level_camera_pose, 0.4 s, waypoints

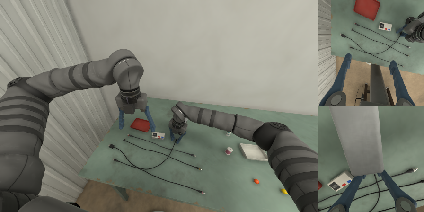R 108 604 404, 0 100 0, 84 0 -54, 21. L -93 355 301, 0 100 0, 99 0 -11, 124. Camera 618, 0 62 78, 100 0 0
R527651351500600500584500446021 L477589325500600500599500489124

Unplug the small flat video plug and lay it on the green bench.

R527648351500600500584500446034
